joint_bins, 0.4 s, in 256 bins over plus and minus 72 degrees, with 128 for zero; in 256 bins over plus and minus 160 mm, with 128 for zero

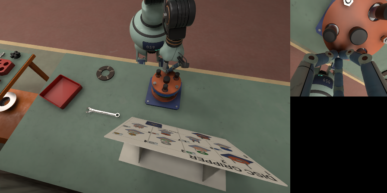R joints -7 10 114 -2 46 103, 398 53 124, 0 0 -100, -8 -100 0, 4, tips 0 -10 146, 8 5 144, -9 5 145. Torso joints 224. Base. Camera 806 -47 614, -48 -2 -88, 1 100 -2

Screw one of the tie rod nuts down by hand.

128 128 128 127 127 209 0 128 128 128 128 128 128 128 128 128 128 128 128 128
